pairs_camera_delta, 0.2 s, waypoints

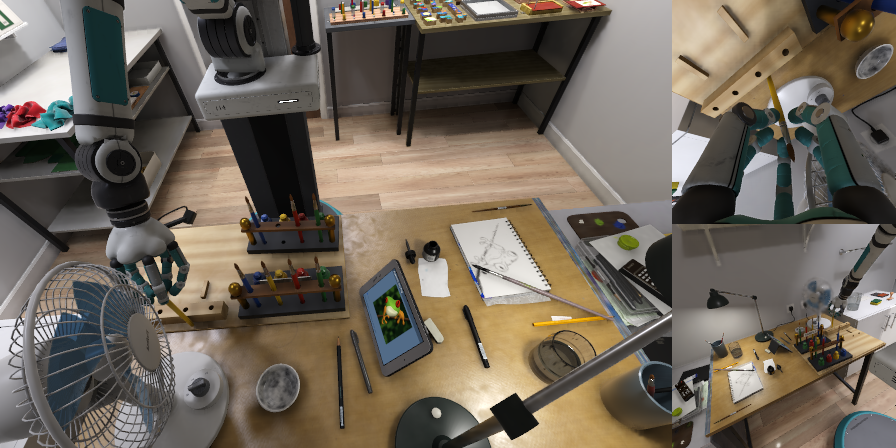R -335 130 592, 9 91 41, 2 41 -91, 28, tips 0 -22 147, 21 -7 146, 13 18 146, -13 18 146, -21 -6 146. Base. Camera 668, -7 -65 -76

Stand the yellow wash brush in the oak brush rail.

position x=+1 y=+8 z=+9 rotation rx=-0.1 ry=+0.0 rz=+0.0 grip=+1 thumb thumb_x=+0 thumb_y=+0 thumb_z=+0 index index_x=+1 index_y=+0 index_z=+0 middle middle_x=+0 middle_y=+0 middle_z=+0 ring ring_x=+0 ring_y=+0 ring_z=+0 little little_x=+0 little_y=+0 little_z=+0 | base forward=+0 left=+0 turn_left=+0.0
